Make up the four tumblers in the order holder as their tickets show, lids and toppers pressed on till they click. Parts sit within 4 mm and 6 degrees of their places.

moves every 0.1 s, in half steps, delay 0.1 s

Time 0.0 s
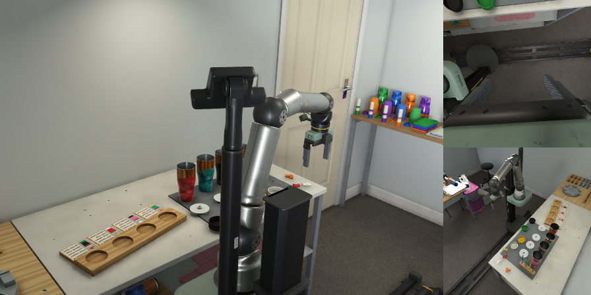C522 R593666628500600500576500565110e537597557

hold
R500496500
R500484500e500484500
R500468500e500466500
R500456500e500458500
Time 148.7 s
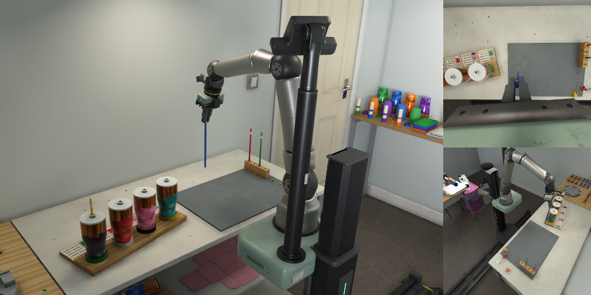C522 R482643673480596519570500572008e553570596

R425476423500492500500
R425476423500492500500
R425476423500492500500
R424476426500492500500
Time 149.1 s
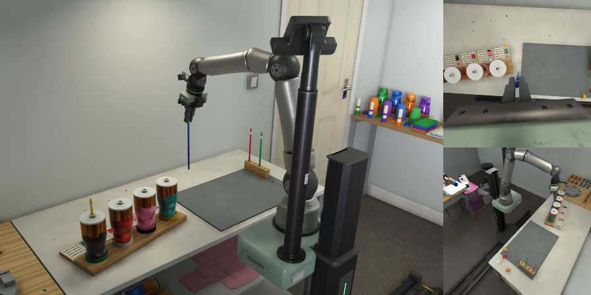C522 R465638657479596518565499576008e550570593

R426476425498492500500
R426476425498492500500
R425476423500492500500
R425476423500492502500
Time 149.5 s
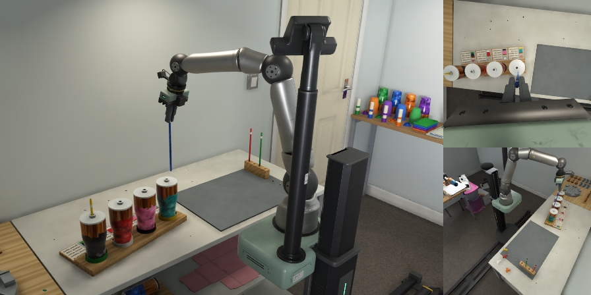C522 R448632640479596517560500580008e543571592

R426476425500494502500
R426478425500494500500
R425480423500492500500
R425482423500490500500
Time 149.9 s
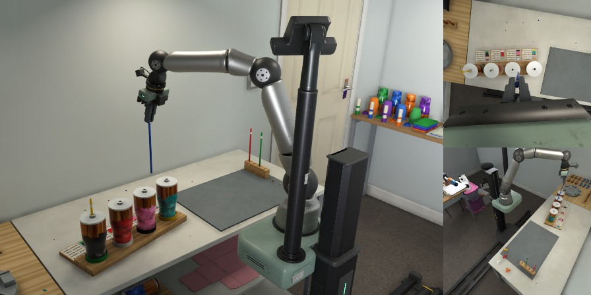C522 R434628625478596516557500582008e536574592

R425488421500490500500
R423498422500490500500
R428518425500492502500
R436536433500494502500
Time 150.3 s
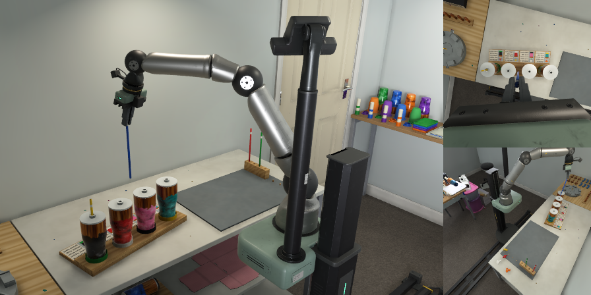C522 R415627606476596514550499587008e519582590

R457544458
R480546480498500500500
R495528495
hold
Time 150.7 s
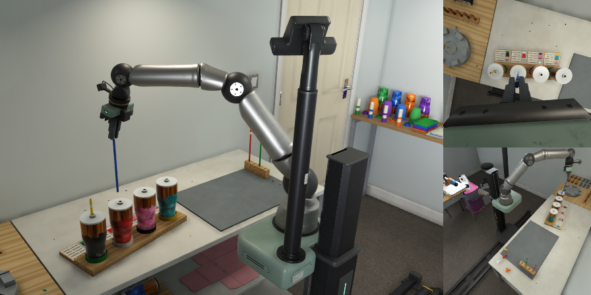C522 R409636600476596514549500587008e513585589

hold
hold
R507518496
R515536493
R513534493
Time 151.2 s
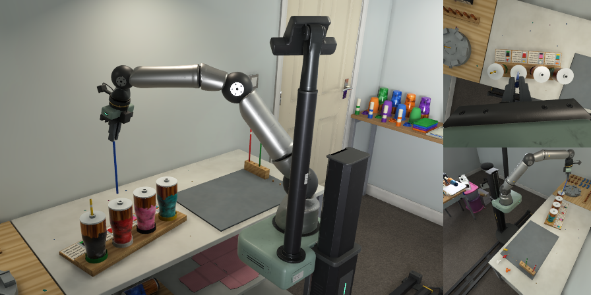C522 R410639599476596513549500587008e515584588

R505526497
R502524500
R500520500
R500510500
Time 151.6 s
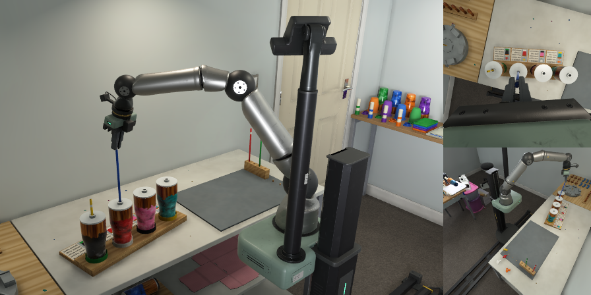C522 R411644598476596513549500587008e516584588

hold
hold
hold
R500522500
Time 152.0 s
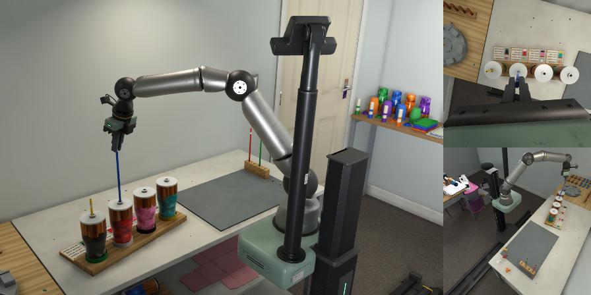C522 R411646598476596513549500587008e516584588

R500548500
R500566500
R500574500
R500580500
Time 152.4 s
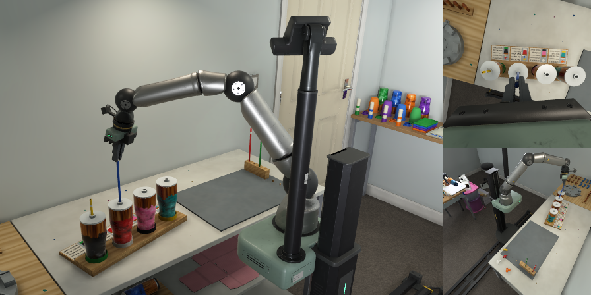C522 R411657598476596513549500587008e515584589

R500580500
R500578500
R500576500
R500568500
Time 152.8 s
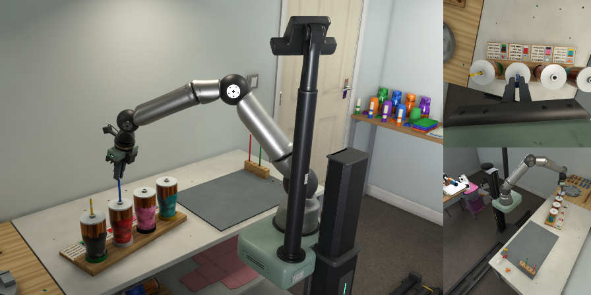C522 R411674598476596513549500587008e511587589

R500558500
R500542500
R500530500
R500514500
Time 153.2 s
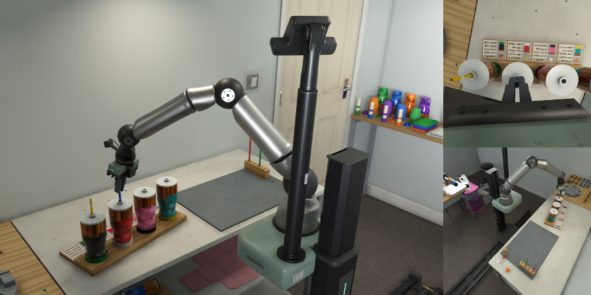C522 R411687598476596513549500587008e507591590

hold
hold
R500500500500500500519
hold
hold
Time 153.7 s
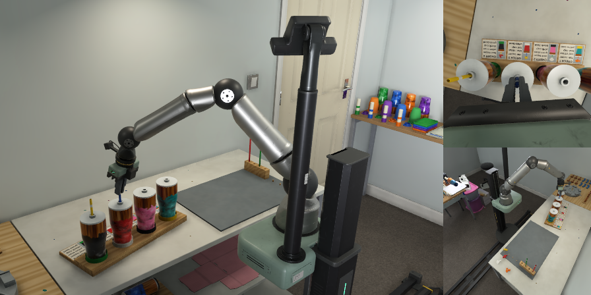C522 R411687598476596513549500587015e507591590

hold
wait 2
R500472500
R503444504
R522432526
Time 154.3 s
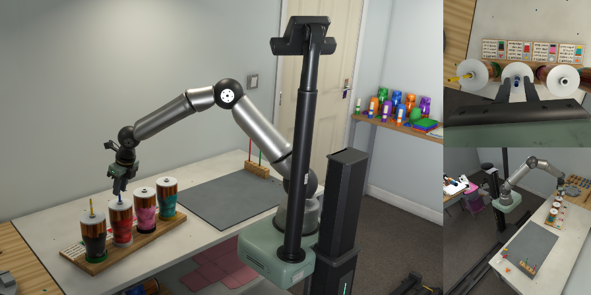C522 R411683598476596513549500587027e509589590

R543440551
R559456570500504500500
R565474579500508500500
R568488582500508498500
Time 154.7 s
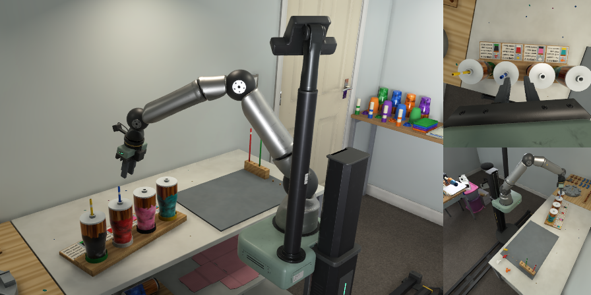C522 R421672610476596514551500586027e521581593

R570494582500506498500
R570496582502506500500
R570496584500506500500
R568496584500506500500
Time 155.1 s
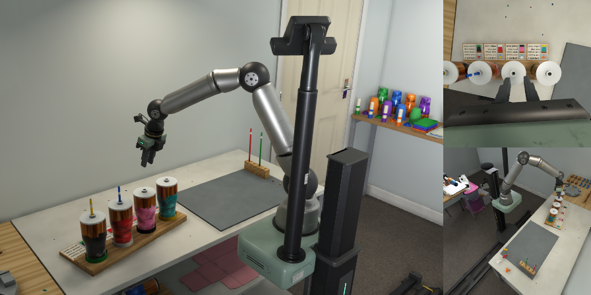C522 R437670629477596516555500583027e531577597

R570498584500506500500
R570498582500506500500
R568498582500506498500
R568498582500506498500
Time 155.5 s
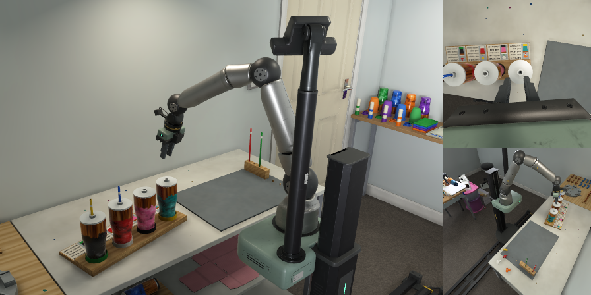C522 R452669647477596516559500581027e539575600

R570498582500506500500
R570498582502506500500
R570498582502506500500
R570498584500506500500
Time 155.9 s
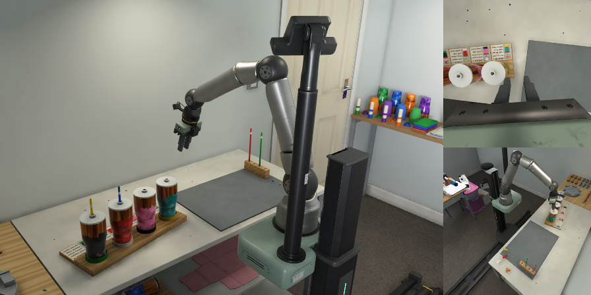C522 R466669663478596517562500578027e543574603

R570498584500506500500
R568498584500506500500e523506534
R568498582500506500500
R570498584500506500500
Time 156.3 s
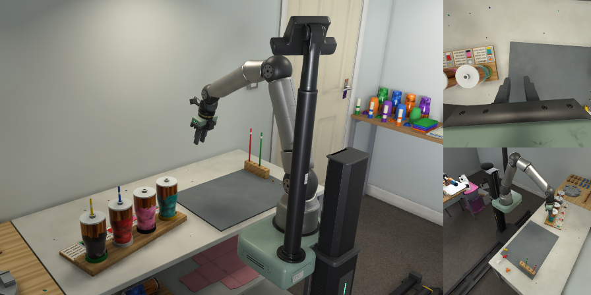C522 R481669681479596518566500576027e548575609

R570498582500504500500
R570498582500506500500
R570498584502506500500
R568498582502506500500
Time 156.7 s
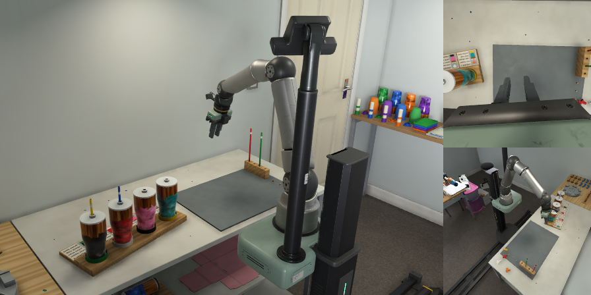C522 R497668700480596519569500573027e552577617

R568498582500506500500
R570500584500506500500
R570500584500506500500
R570502582500506500500
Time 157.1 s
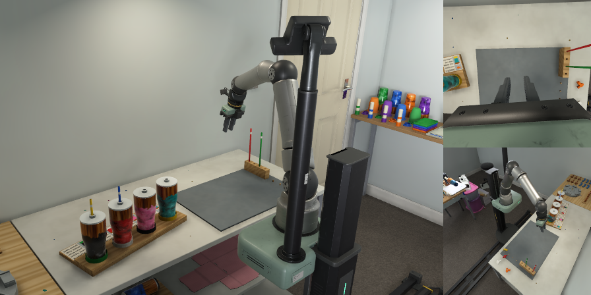C522 R514668721481596520572500569027e557584630

R570506582502508500500
R567516580502508500500
R562524575
R546532556500502500500
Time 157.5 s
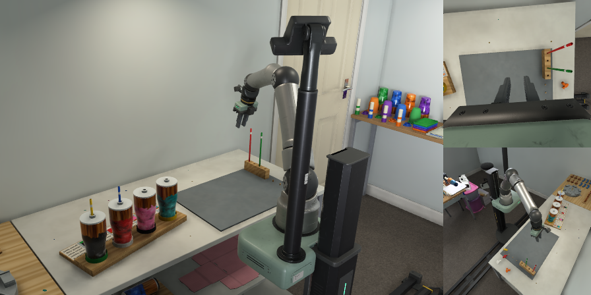C522 R530670739482596521575500566027e561594642

R527534531
R511522512
hold
hold
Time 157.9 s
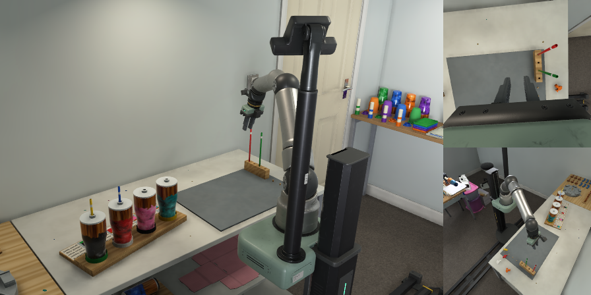C522 R535676745482596521576500565027e562598646

hold
hold
B500491500
B500476501
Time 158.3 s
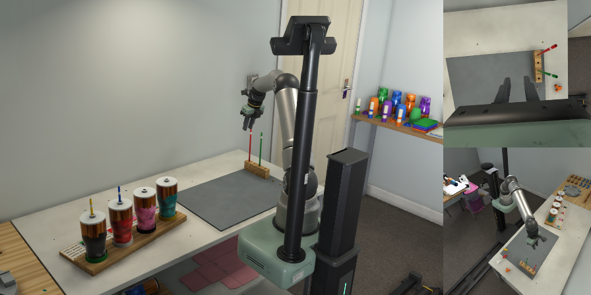C522 R535676745482596521576500565027e562598646

B500461501
B500453501
B500454501
B500464501
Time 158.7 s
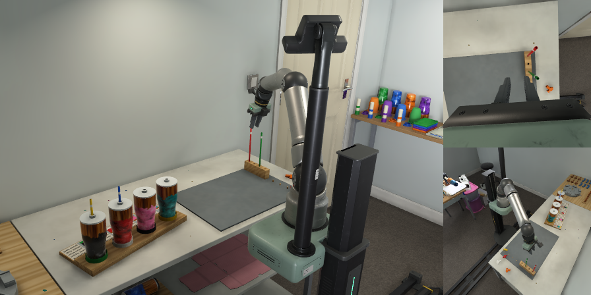C522 R546676754482596521576500565027e573598656

B500480501
hold
hold
hold
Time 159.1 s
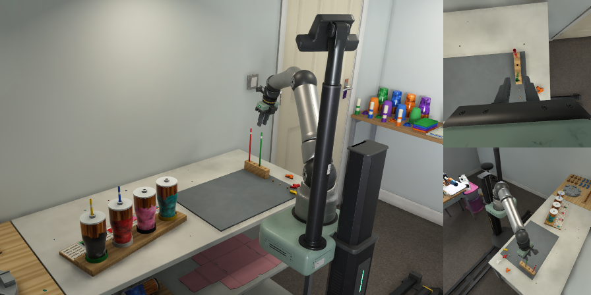C522 R553676761482596521576500566027e581598662

hold
hold
hold
R504522499
